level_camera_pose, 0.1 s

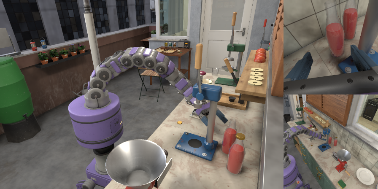R 363 579 786, 44 42 -79, -87 0 -49, 94. Base. Camera 1540, -3 44 90, 100 7 0
R591645446544542421413500451094 B500500500

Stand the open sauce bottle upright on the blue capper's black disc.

R593648440537542417409499459091
